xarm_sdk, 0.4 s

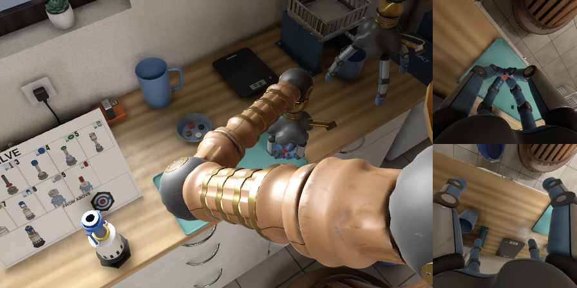R 424 -423 216, 0 1 -100, 64 77 0, 195, tips 0 -110 179, 109 0 179, 0 109 179, -109 0 179. L 478 -129 76, 0 -1 -100, -98 21 -1, 12, tips 0 15 179, 16 0 179, 0 -17 178, -15 0 179. Camera 131 458 1050, 43 -39 -81, -72 -69 -5
right.set_servo_cartesian([424.4, -422.7, 216.2, 179.8, -0.2, 140.1])
right.set_gripper_position(850)
right.move_thumb(0.0, -109.6, 178.9)
right.move_index(109.4, 0.0, 179.0)
right.move_middle(0.0, 109.4, 179.0)
right.move_ring(-109.4, 0.0, 179.0)
left.set_servo_cartesian([478.4, -129.2, 76.4, -179.7, -0.3, -101.9])
left.set_gripper_position(52)
left.move_thumb(0.0, 14.9, 178.7)
left.move_index(16.2, -0.2, 178.6)
left.move_middle(0.0, -16.7, 178.3)
left.move_ring(-15.4, -0.3, 178.8)

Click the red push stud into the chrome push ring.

right.set_servo_cartesian([424.5, -422.1, 216.4, 179.8, -0.2, 140.1])
left.set_servo_cartesian([503.4, -48.9, 112.9, -179.9, -0.2, -101.8])
left.set_gripper_position(0)
left.move_thumb(0.0, 3.8, 172.3)
left.move_index(-1.0, -0.2, 168.6)
left.move_middle(-0.1, -0.5, 168.9)
left.move_ring(1.9, -0.1, 168.5)
